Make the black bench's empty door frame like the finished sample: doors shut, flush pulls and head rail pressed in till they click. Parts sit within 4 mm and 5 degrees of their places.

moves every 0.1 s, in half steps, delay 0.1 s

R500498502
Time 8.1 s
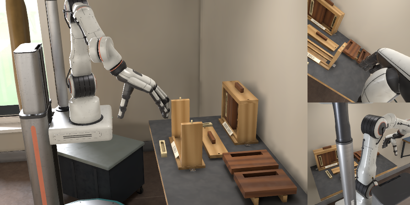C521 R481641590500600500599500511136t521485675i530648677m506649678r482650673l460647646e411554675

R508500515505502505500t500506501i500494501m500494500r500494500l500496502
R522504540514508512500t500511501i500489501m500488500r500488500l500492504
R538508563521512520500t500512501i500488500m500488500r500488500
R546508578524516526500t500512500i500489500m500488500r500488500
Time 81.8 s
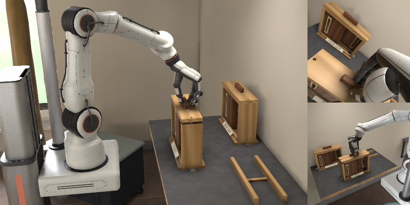C521 R527655661491600498598510515013t522549676i530584678m506583677r483582672l460582655e429554586

R500518498t502533487i499480493
R499520496t502535486i499478492m501489495l501498500
R497524495m501489495r500497499
R497530495
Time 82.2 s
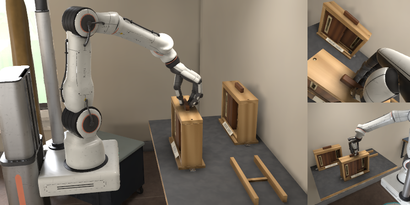C521 R527658661491600499598509515012t522550676i529583678m506582676r482581672l461581655e430554586

R497534495t504536485m500493498
hold
R497520495t504535485
R497508495
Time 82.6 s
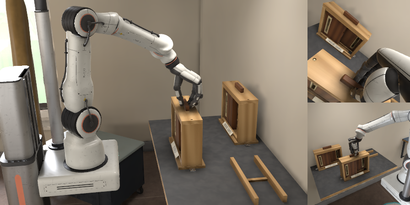C521 R527658661492600499598508515011t522549676i529582678m506582676r482581672l461580655e430554587

R496500497t504534487i499480493
R496494497t503533487i499481493
R497492495t503532488
Rt503530489i499481493m500494498
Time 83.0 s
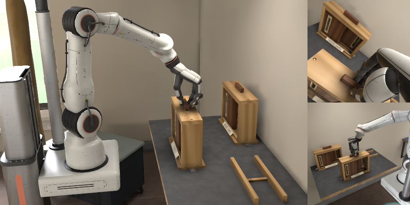C521 R527658661491600498598509515012t522550676i529583678m506583677r482581672l461580655e430554586

Rt503529489i499482493
R498494498t502528490
Rt502526490i500483494
R499490496i500484494m501495498
R498488498t502525491
R498488498t502526490
Ri498483494m500494498
Rt502527490
hold
R498490498t501521493i500486496m500495498r500498499
R498494498t500507498i500495499m500498499r500499500
R498498498t500499500i500501500m500501500r500501500l500501500
Rt500499500l500502500
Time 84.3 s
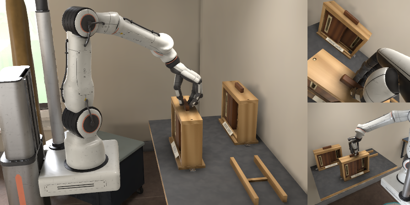C521 R527658661491600498598509515013t522549677i530584679m506583677r482582672l461580655e430554586

Rt500499500i500502500m500502500r500502500l500503500
R498496498t500498500i500502500m500502500r500503500l500503500
R498494498t500495499i500506499m500506500r500507500l500507500
R498484498t500490500i500510499m500511500r500512500l499514500
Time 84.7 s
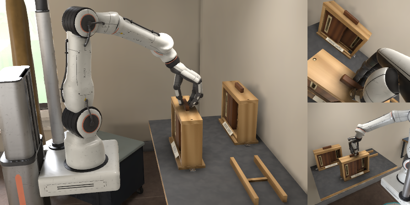C521 R527657661491600498598510515018t522547677i530587679m506586677r482584672l461583655e430554586

R498474498t500486500i500514499m500515500r500513500l501514500
R498460498t500484500i500515500m500517500r500517500l500519500
R496450497t500484500i500516500m500517501r501515500l500519500
R479440495t500483500i500516500m500517500r500517500l499520500
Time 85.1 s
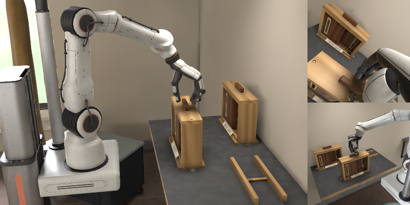C521 R526652661491600498598510515050t522531677i530602678m506603677r482601673l462602655e428554585

R457438493t500485500i500515500m500515500r500516500l501513500
R429446491m500508500l501506500
R409460489l500503500
R401468488l499503500
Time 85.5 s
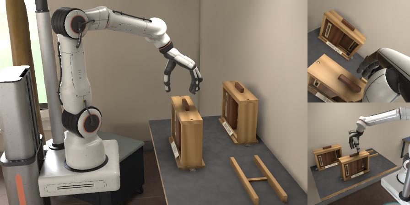C521 R518640660491600499598509515088t522513677i530621678m506622678r482622673l462623656e421553578

R403470488
R421476489
R442484493
R470494495l500501499
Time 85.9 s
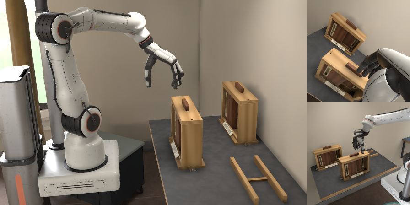C521 R498634658492600499599508515090t522511676i530622678m506622678r482623673l461626655e412556564

hold
Rl500503499
hold
Rl499506498
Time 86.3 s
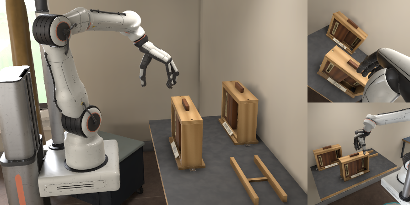C521 R494633657491600498598509515090t522511676i530622678m506622678r482623673l462623656e411556562

Rl499502499
Rl499502499
Rl499504499
hold
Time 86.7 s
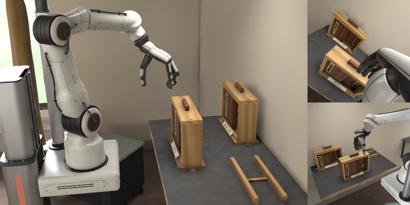C521 R494633657490600498598510515090t522511676i530622678m506622678r482623673l461624656e412556563

Rl499504499
Rl500499500
Rl500499500
Rl500499500
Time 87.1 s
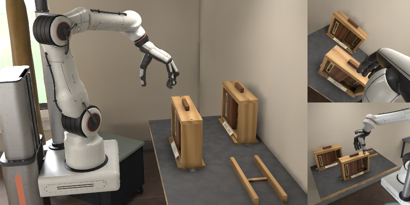C521 R494633657490600498598510515090t522511676i530622678m506622678r482623673l460627655e412556563

hold
hold
hold
hold
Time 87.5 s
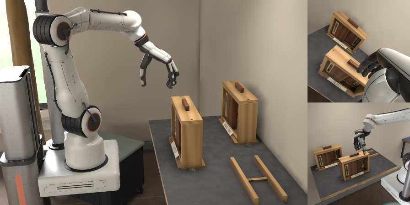C521 R494633657490600498598510515090t522511676i530622678m506622678r482623673l460626655e412556563

hold
hold
hold
hold
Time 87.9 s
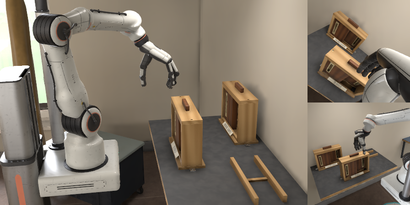C521 R494633657490600498598510515090t522511676i530622678m506622678r482623673l460626655e412556563

done
